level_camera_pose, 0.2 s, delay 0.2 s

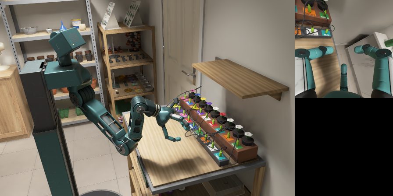R 136 607 904, 74 53 -40, -38 -16 -91, 60, tips 0 -38 144, 33 19 144, -33 19 144. Base. Camera 808, -2 43 90, 100 5 0
R534652476574553460462484409060t500500500i500500500m500500500 B500500500

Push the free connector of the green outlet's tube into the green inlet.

done
